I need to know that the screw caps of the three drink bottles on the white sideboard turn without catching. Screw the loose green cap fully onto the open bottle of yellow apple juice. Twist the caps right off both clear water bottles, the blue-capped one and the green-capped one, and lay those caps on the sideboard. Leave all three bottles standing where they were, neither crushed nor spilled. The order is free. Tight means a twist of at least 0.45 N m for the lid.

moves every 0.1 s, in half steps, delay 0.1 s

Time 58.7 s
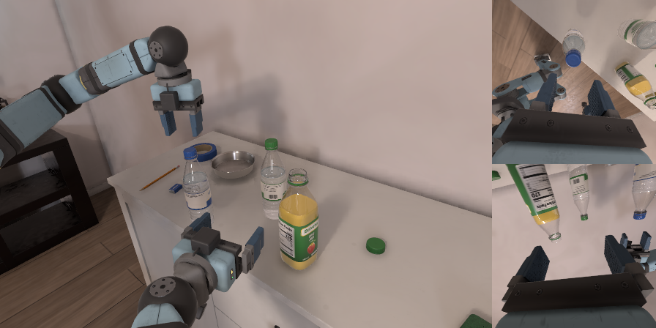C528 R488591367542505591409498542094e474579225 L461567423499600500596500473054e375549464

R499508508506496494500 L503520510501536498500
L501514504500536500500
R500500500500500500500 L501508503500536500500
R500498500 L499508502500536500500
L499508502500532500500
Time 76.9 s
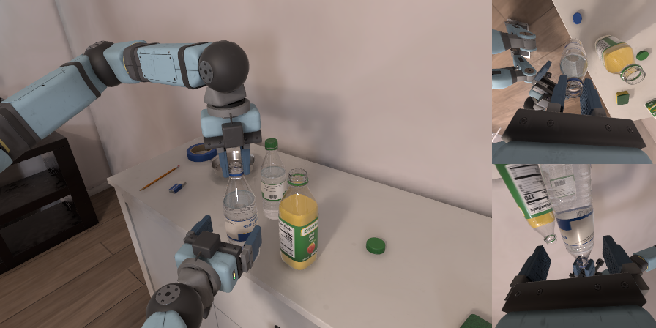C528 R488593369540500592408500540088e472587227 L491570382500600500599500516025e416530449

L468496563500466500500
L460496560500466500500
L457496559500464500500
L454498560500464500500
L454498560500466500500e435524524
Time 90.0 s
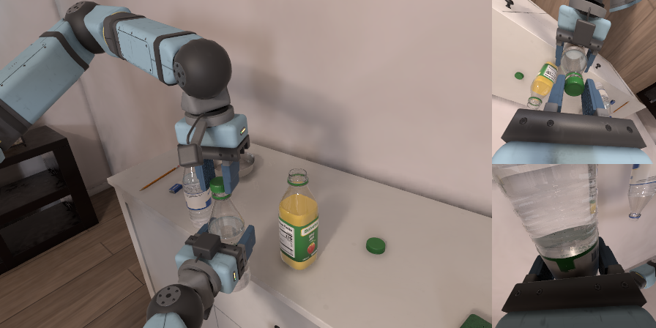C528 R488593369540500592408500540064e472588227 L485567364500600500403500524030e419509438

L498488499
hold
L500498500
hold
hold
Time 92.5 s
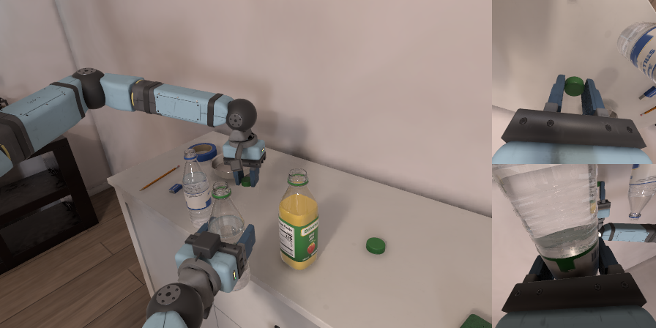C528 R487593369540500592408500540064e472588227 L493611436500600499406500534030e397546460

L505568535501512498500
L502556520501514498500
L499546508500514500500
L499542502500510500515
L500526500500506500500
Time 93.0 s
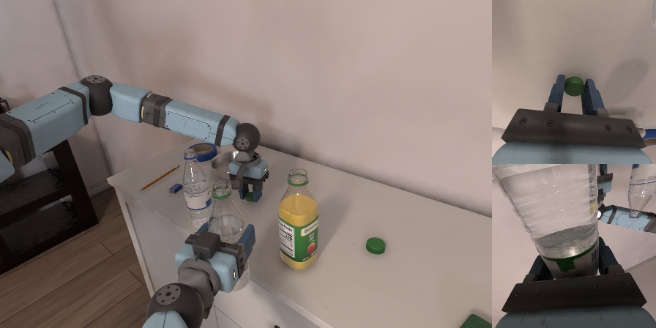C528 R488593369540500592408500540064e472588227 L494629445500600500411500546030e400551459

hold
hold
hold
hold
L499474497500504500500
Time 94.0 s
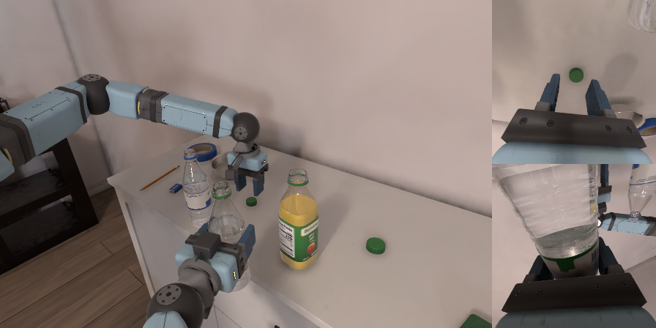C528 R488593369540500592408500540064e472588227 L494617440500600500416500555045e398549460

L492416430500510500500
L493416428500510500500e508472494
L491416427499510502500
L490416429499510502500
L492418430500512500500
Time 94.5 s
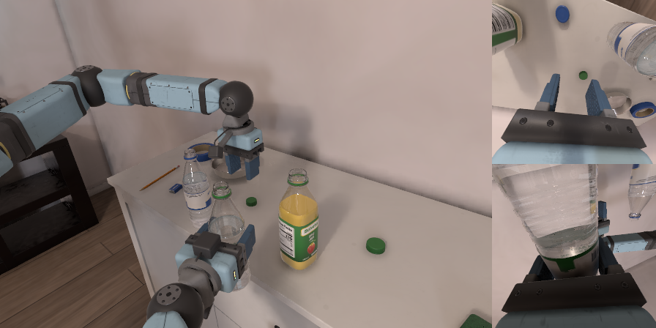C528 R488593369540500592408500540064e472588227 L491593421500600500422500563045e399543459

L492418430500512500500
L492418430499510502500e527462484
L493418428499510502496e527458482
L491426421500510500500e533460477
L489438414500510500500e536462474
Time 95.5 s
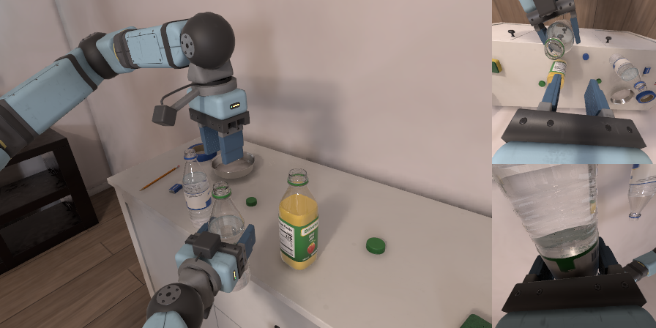C528 R488593369540500592408500540064e472588227 L486560375500600501437500578041e417524446

L496536463500514500500
L497546484498512499500
L499542496498510499500
L500526500
L500508500500502500500
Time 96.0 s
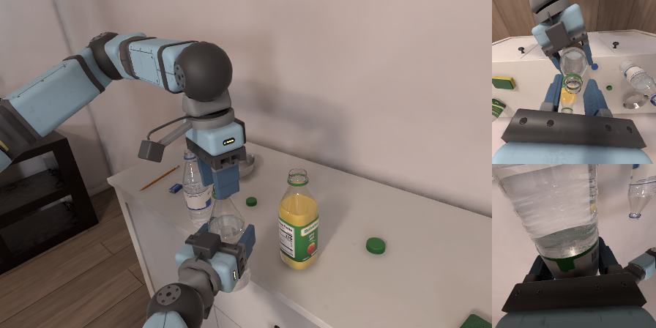C528 R488593369540500592408500540064e472588227 L485569364500600500446500584037e424525443

hold
L498498499500500500496
hold
hold
L500500500500500500496
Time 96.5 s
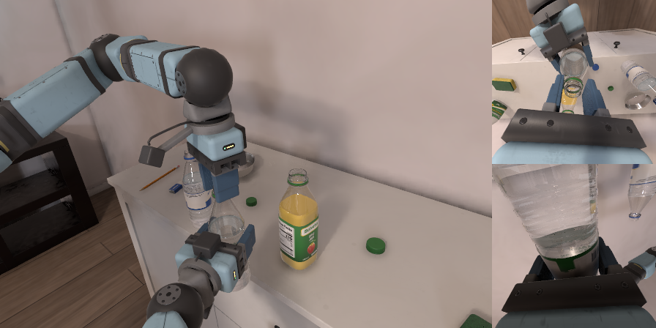C528 R488593369540500592408500540064e472588227 L485570364500600500447500585033e424526443

hold
L500500500500500500496
hold
L500500500500500500496
hold
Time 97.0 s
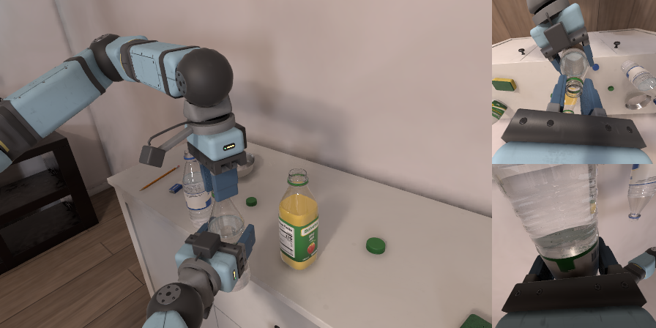C528 R487593369540500592408500540064e472588227 L485570364500600500447500585026e424526443

hold
hold
hold
R500498500500500500513
hold
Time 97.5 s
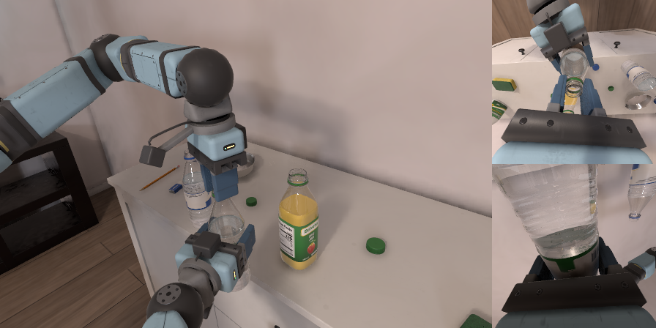C528 R488593369540500592408500540064e472587227 L485570364500600500447500585026e424526443

hold
R498500499
R498500499500500500512 L502496507500494500500
L509496522500486500500
L517496537500476500500
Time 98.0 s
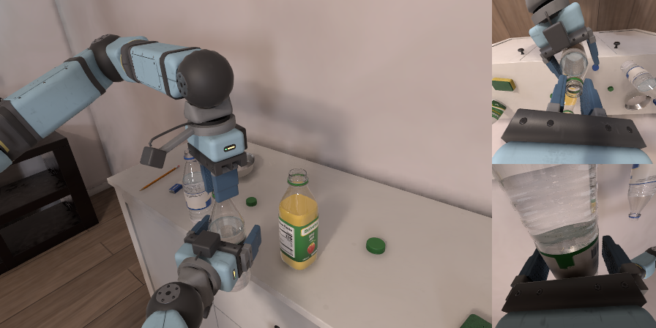C528 R487593369540500592408500540089e472587227 L486570365500600500446500584026e423526443

L520496547500468500500e481500513
L521496551500464500500e478500514
L521496551500462500500e481504513
L521496556501462498500e481506513
L520496558501464498500
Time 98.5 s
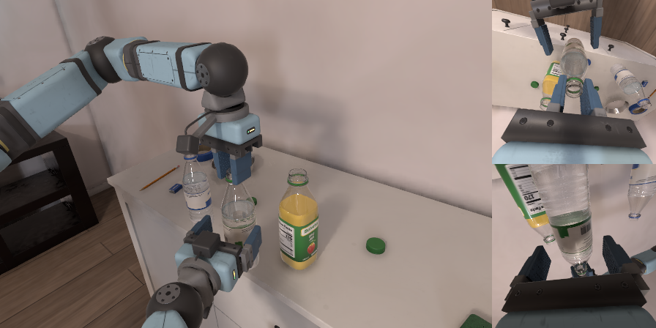C528 R487593369540500592408500540089e472587227 L491570377499600500423500564026e419527447

L519496563500466500500
L519498570500464500500
L519498574500462500500
L518498576500464500500e479506512
L521496575500464500500e482500509
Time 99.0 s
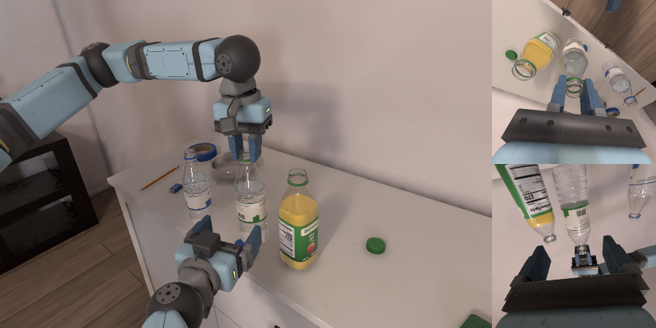C528 R487593369540500592408500540089e472587227 L496570396500600500406500533026e413531451

L524496574500462500500
L528496573500462500500
L531498572500464500500
L530500567501464498500
L529504565501464498500
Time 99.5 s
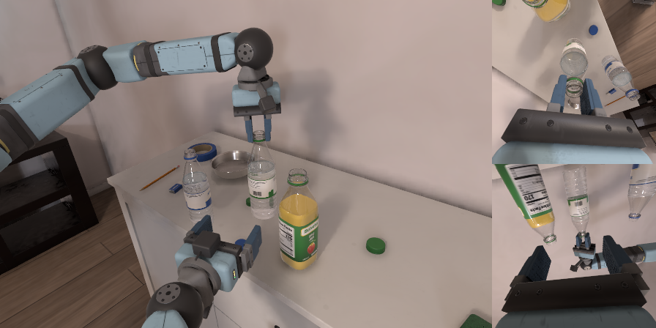C528 R487593369540500592408500540089e472587227 L503570417500600499400500498026e410532453

L524512555500470500500e508498496
L517522537500480500500
L510530520502490501500
L503538510
L501538503500500500500
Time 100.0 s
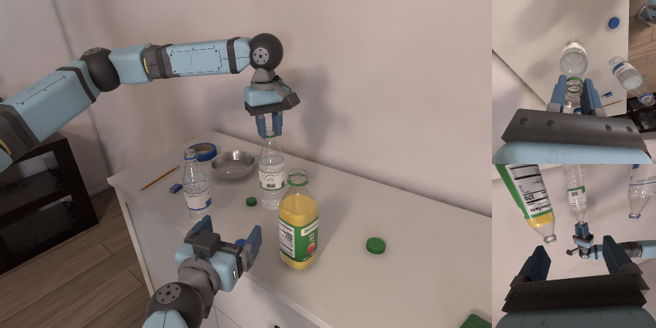C528 R487593369540500592408500540089e472587227 L509576430500600500403500474026e411534452

L500532500
L499522497
hold
hold
hold
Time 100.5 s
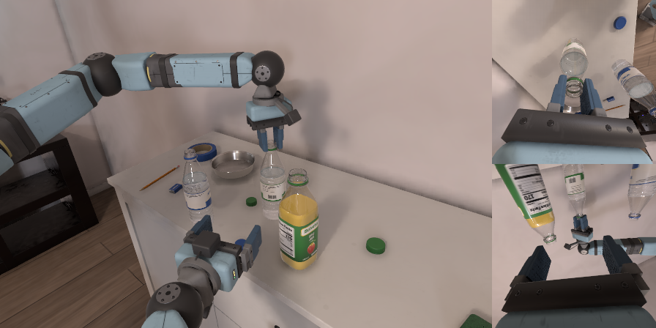C528 R487593369540500592408500540089e472587227 L509583430500600500403500474026e412536453

L500500500499500502524
hold
L500500500500500500500
hold
L500498500500502500510
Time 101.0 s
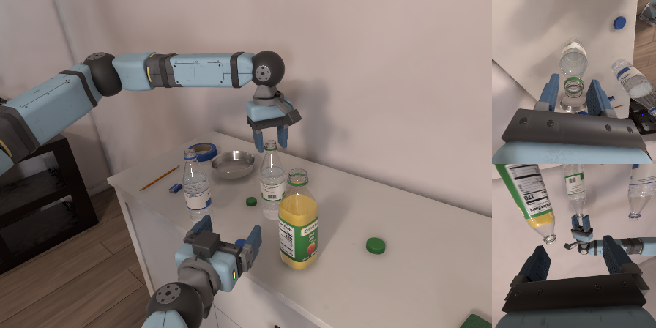C528 R487593369540500592408500540089e472587227 L509583430500600500403500474050e412536453

L500482500500510500500
L501462496500518500500
L504454482500524500500
L507456467500526500500e513474487
L513470443500526500500
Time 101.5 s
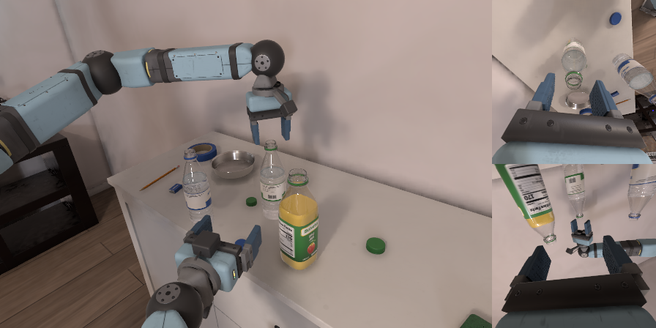C528 R487593369540500592408500540089e472587227 L510576429500600500401500486060e412535452

R501500498 L518482422500526500500
L521490412499526502500
L522490410500524500500
L521490408500524500500e544480464
L521490408500526500500e543476462
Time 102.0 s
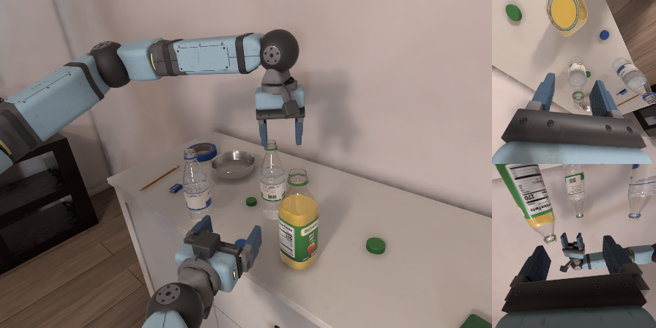C528 R487593369540500592408500540089e472587227 L515571408500600500401500511060e422530446

L520492418500522500500
L516498436498520499500
L508510463498522499500
L503516484500522500500
L502512494500514500500
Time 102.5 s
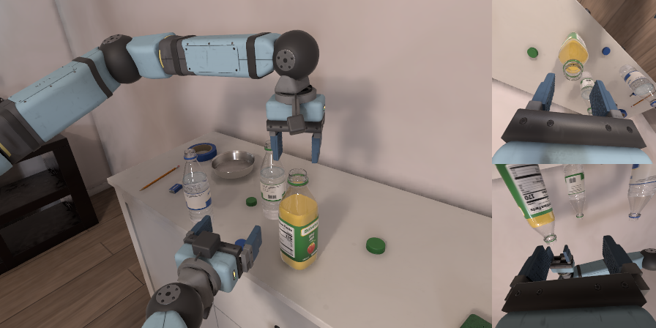C528 R487593369540500592408500540089e472587227 L519570389500600500405500533060e432527437

L501504498
hold
hold
hold
L499518502500500500496
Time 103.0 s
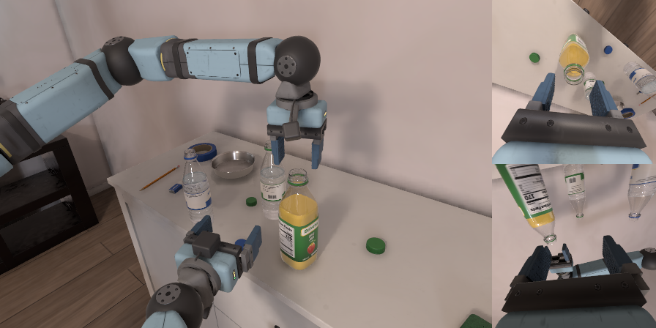C528 R487593369540500592408500540089e472587227 L519572388500600500408500539060e432527437

L501536504
L500544506
L501538504500500500496e501508503
L501522503
L500506500500500500496
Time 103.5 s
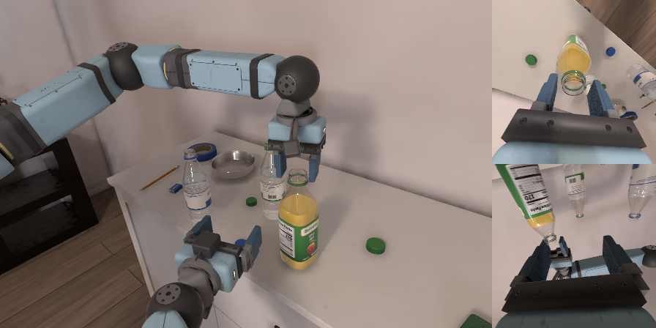C528 R488593369540500592408500540089e472587227 L520580389500600500408500539052e432530438

hold
L500500500500500500496
hold
L500500500500500500496
hold
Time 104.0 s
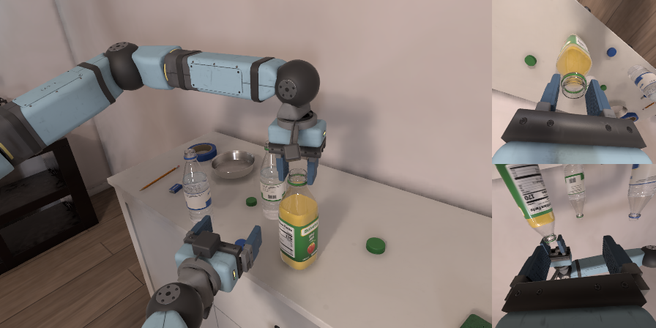C528 R487593369540500592408500540089e472587227 L520581389500600500408500539044e432530438

L500500500500500500496
hold
L500500500500500500496
hold
L500500500500500500496
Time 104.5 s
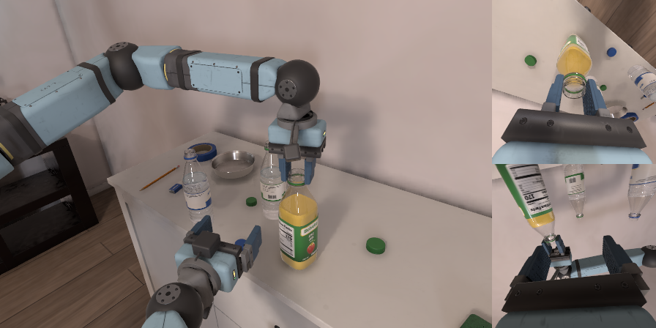C528 R487593369540500592408500540089e472587227 L520581389500600500408500539034e432530438

hold
L500500500500500500496
hold
L499500502500500500496
hold
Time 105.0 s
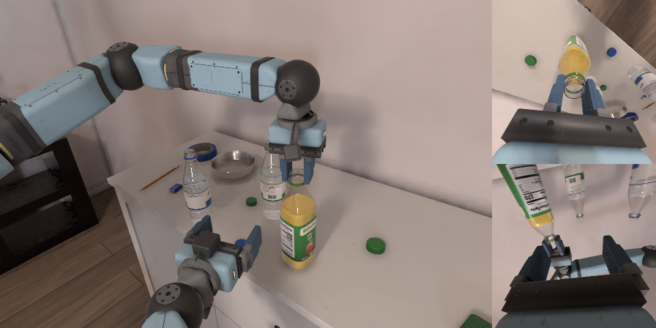C528 R487593369540500592408500540089e472587227 L520581389500600500408500539031e432530438

L500500500500500500496
R500500500500500500506 L500496500
L500482500500492500500
L498464499500484500500
L491444497500476500500
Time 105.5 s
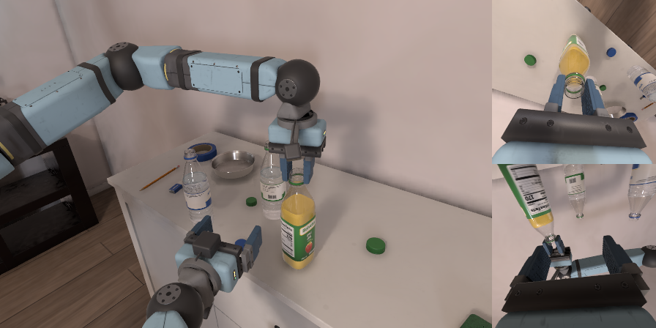C528 R488593369540500592408500540089e472587227 L520580389500600500407500536030e432530438

L479434495500470500500
L462446493501472498500e473476512
L446464490501474498500e463482521
L426482487500474500500e456494529
L413490481500474500500e450500534
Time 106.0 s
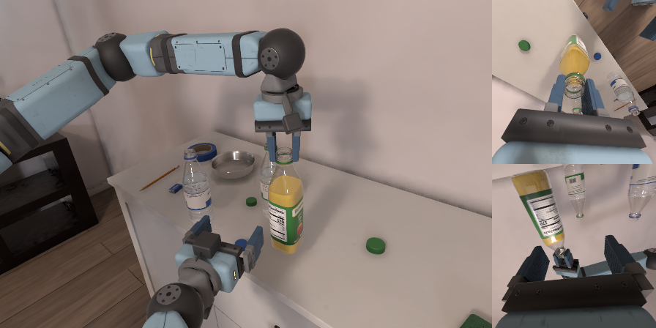C528 R488593369540500592408500540094e472587227 L512568388500600500401500512030e427525441

L419496470500478500500e459500526
L434496458498484499500e477496513
L448496447e493494502
R500500500500500500496 L459496442e508488490
L468496440e517484482
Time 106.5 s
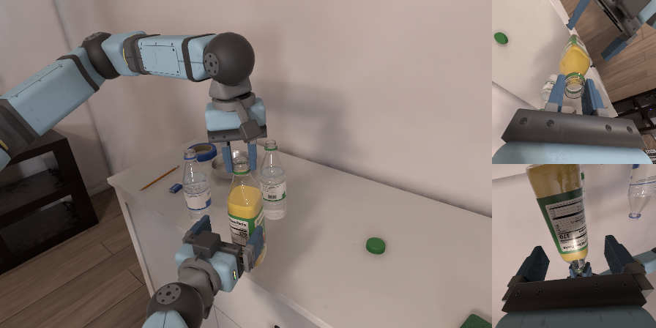C528 R488593369540500592408500540094e472587227 L492567378500600500400500494030e418525446

L473496442e519484481
R500498500500500500496 L479494451
L484494465
R498500499500500500496 L493496483
hold
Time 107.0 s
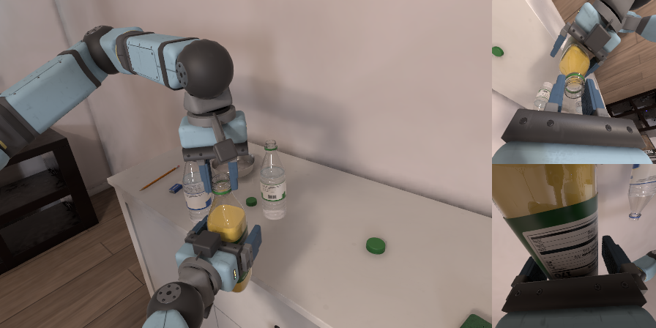C528 R488593369540500592408500540086e472587227 L485567364500600500400500494030e422521442

hold
R500500500500500500496
hold
R498498499500500500496
hold
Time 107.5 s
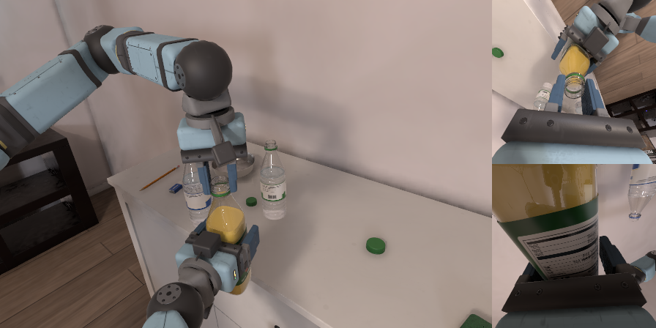C528 R488593369540501592408500540078e472587227 L485567364500600500400500495030e422521442

R500500500500500500496
hold
R500498500501500498496
hold
R498500499500500500496
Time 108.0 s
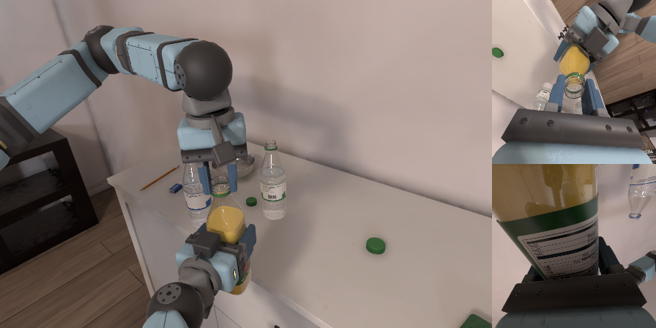C528 R488593369540500592408500540066e472587227 L485567364500600500400500495030e422521442

hold
R498500499500500500496
hold
L498494499500500500496
R498500499500500500496
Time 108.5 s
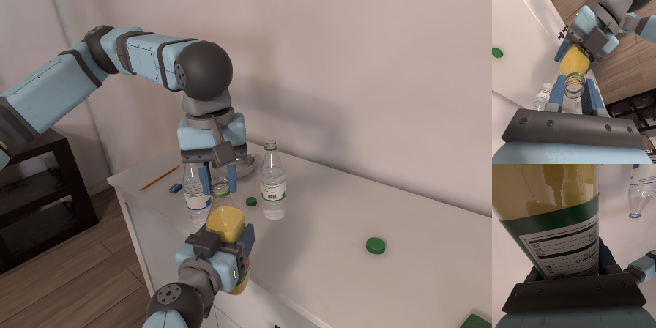C528 R488593369540500592408500540061e472587227 L485567364500600500400500495029e422521442

hold
R500500500500500500506
hold
hold
hold
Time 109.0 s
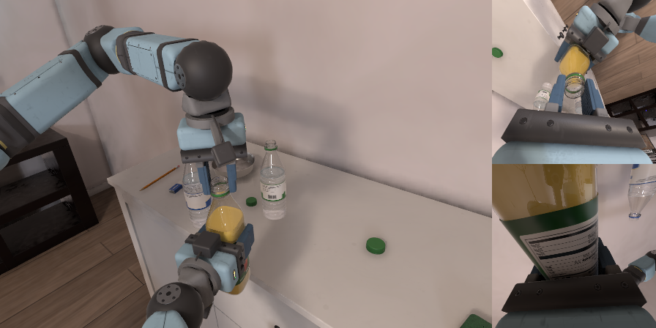C528 R488593369540500592408500540059e472588227 L485567364500600500400500495029e422521442

hold
hold
hold
L499492497
hold
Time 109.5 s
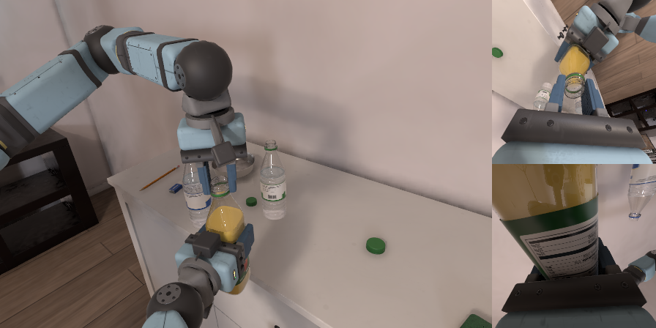C528 R488593369540500592408500540059e472588227 L485567364500600500400500495029e422521442

hold
hold
L500498500500500500525
hold
hold
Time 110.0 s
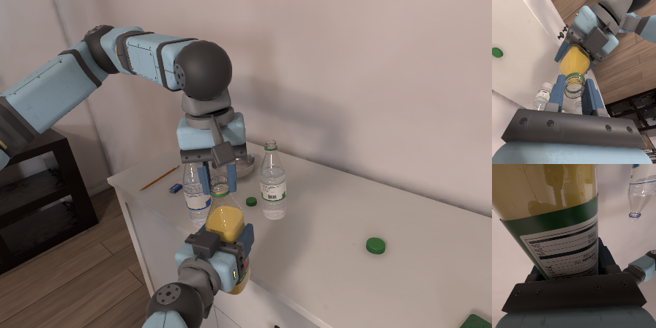C528 R488593369540500592408500540059e472588227 L485567364500600500400500495029e423521442

hold
L498496499
hold
hold
hold
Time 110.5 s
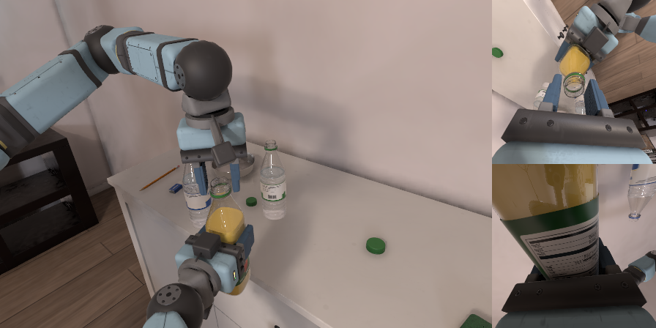C528 R487594369540500592408500540059e472588227 L485567364500600500400500495051e422521442

L500488500500502500508
L500466500500508500500
L509454503500514500500
L528456510500516500500
L555472519500516500500e517488482
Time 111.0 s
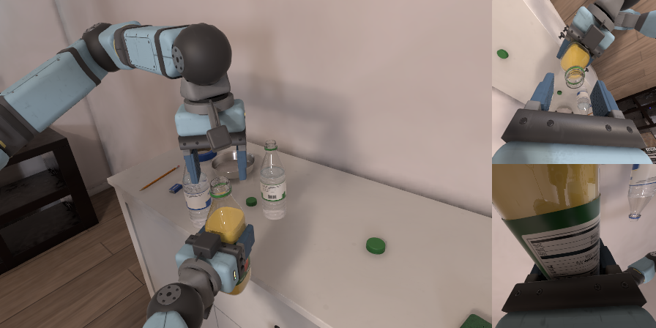C528 R487593369540500592408500540060e472588227 L486561364500600500400500500062e422520441

L580490527500514500500e527494477
L591504531500514500500e536504474
L595516532501516498500e541510472
L593530532501516498500e543518472
L587546530501516498500e543524474
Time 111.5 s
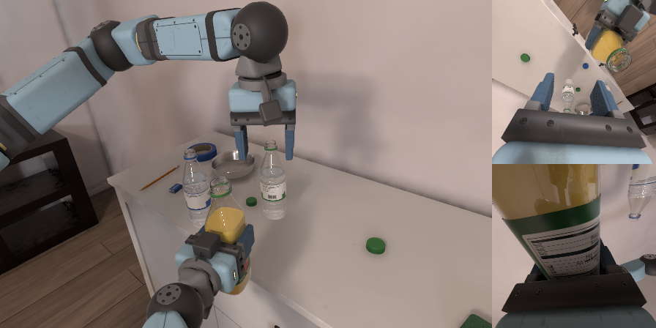C528 R488593369540500592408500540060e472588227 L507559372499600500401500515062e430519435

L580560527501516498500e540528476
L572570525501516498500e540532476
L568574523501516498500e540538476
L568576523501514498500e541538472
L568576523501514498500e543540468
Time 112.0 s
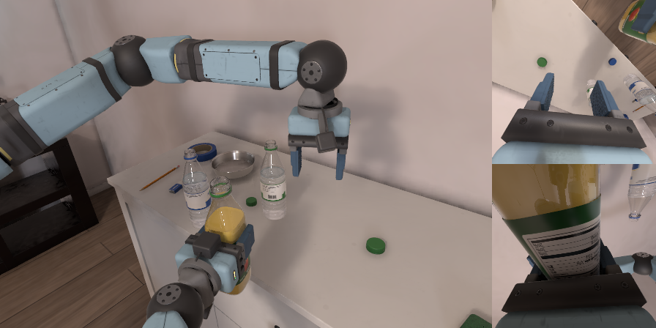C528 R488593369540500592408500540060e472588227 L529575379500600500405500530062e442528428

L568576523501516498500e541542465
L568576523501516498500e543544460
L568576523501514498500e543548455
L569578521501514498500e546550446
L568578523500516500500
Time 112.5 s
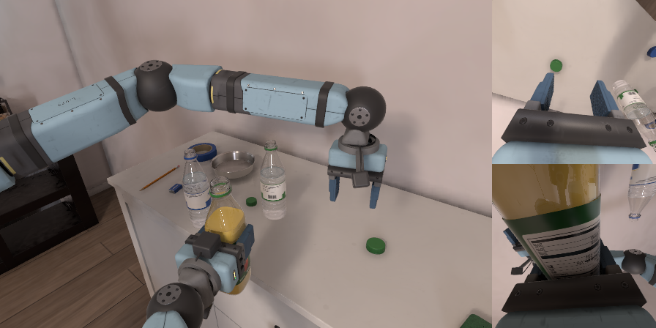C528 R488593369540500592408500540060e472588227 L548596386500600500410500544062e454540418

L561580521501514498500
L550586515501512498500
L532580511
L513564505
L504540501
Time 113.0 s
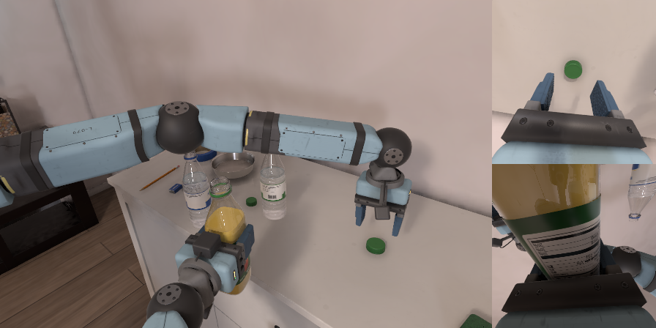C528 R488593369540500592408500540060e472588227 L563618391499600499416500554062e464556401

L500516500
hold
L498500499
hold
hold
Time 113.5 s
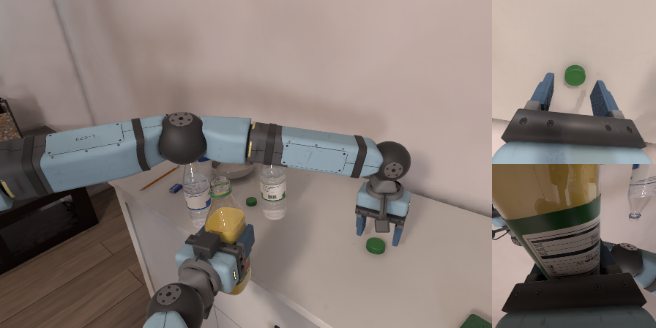C528 R488593369540500592408500540060e472588227 L563623391500600500416500554062e465560400

L501498498
hold
L500498500500502500500
hold
L498500499
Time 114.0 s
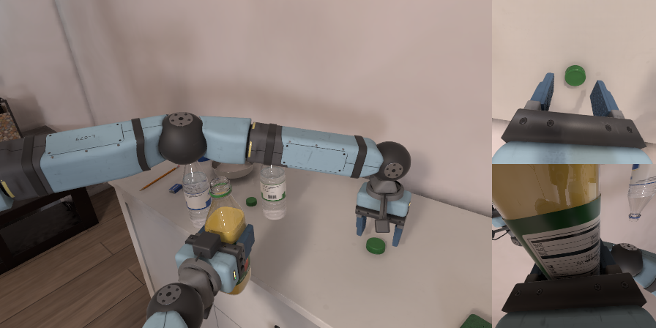C528 R488593369540500592408500540060e472588227 L563623391500600500416500554062e465560399

hold
hold
L499518502500500500495
L499536504
L499544504e501520492
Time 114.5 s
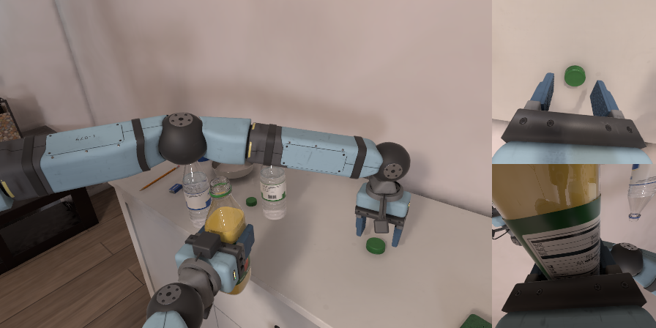C528 R487593369540500592408500540060e472588227 L563625392500600500416500554062e465561399

L499538504501500498495e501516496
L497520501e503506499
Le502502501
L500498500
L499500502500500500495
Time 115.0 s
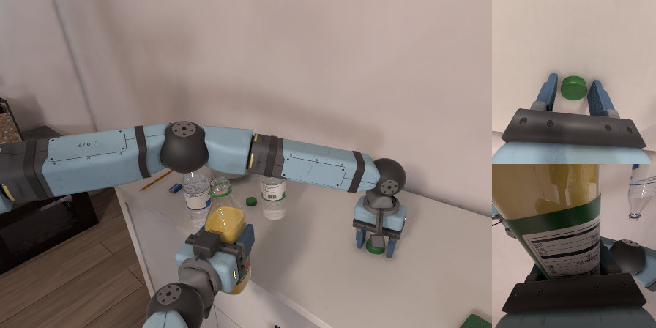C528 R488593369540500592408500540060e472588227 L563632392500600500416500554052e465564398

L500500500
L498498499500500500495
hold
L500498500500500500495
hold
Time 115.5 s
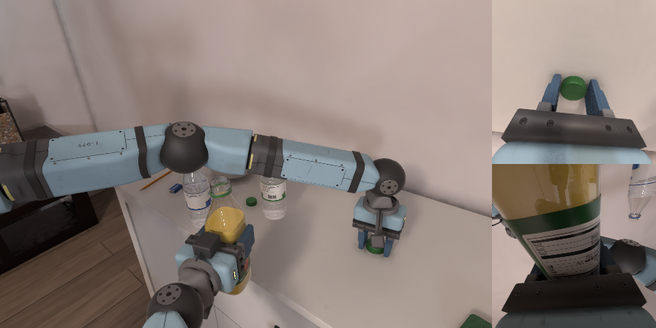C528 R488593369540500592408500540060e471588227 L563633392500600500416500554042e465564398

L500500500500500500495
hold
hold
hold
hold
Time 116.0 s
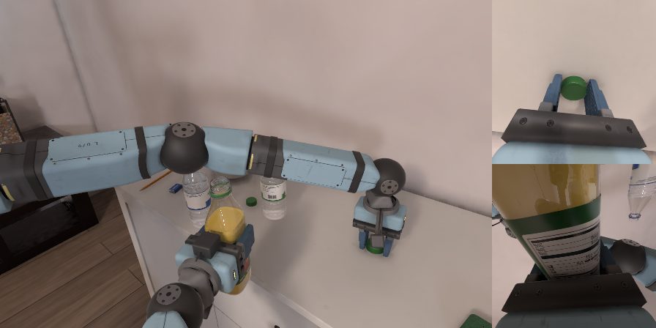C528 R488593369540500592408500540060e471588227 L563633392500600500416500554039e465564398

hold
hold
hold
L498478499500494500500
L496452499500488500500
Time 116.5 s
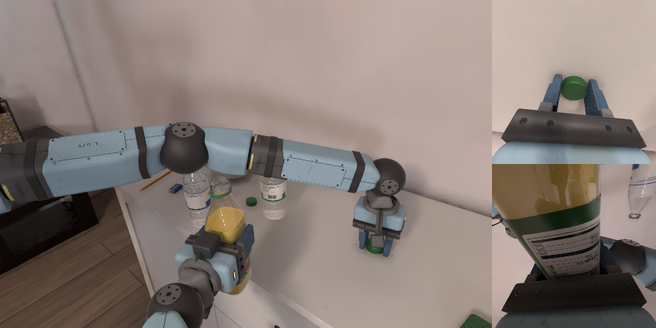C528 R488593369540500592408500540060e471588227 L563633392500600500416500554039e465564398

L487424495500482500500
L474408489500478500500e482436547
L458404486500478500500e472426558
L447410482499480502500e463430559
L438414479499482502500
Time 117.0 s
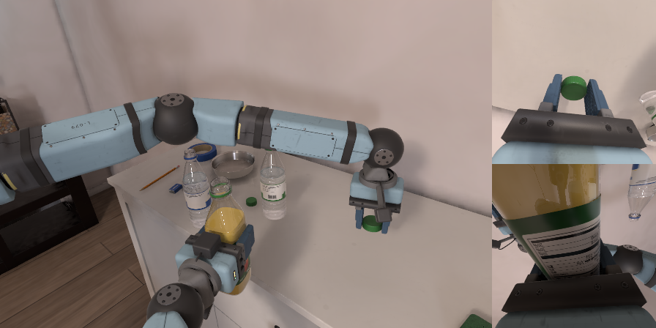C528 R488593369540500592408500540060e472588227 L558613390501600501408500539039e460550409

L434418476499482502500
L432420475499482502500
L432420477499482502500e456448542
L432420477498482499500
L432418475499482502500
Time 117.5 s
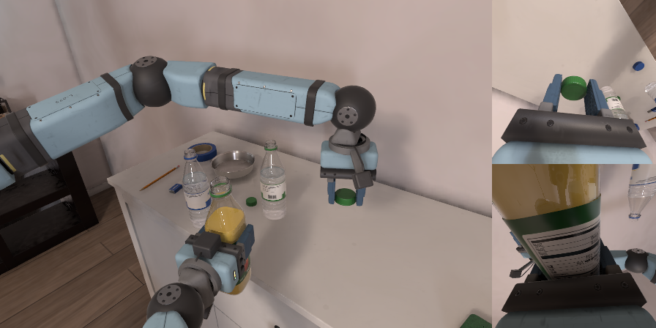C528 R488593369540500592408500540060e472588227 L540590384500600500403500523039e448535423

L432420475499484502500
L432420475499484502500e463460523
L431422474499482502500e461458521
L429426474500482500500
L421438471500482500500
